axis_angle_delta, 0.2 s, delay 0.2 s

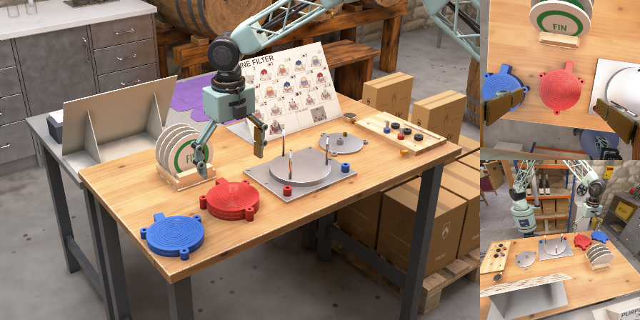R 724 596 115, 0 0 -100, -1 -100 0, 176. Camera -432 1355 899, 72 -49 -48, -57 -82 -2

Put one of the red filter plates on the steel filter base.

position: 0.0 0.0 -3.5
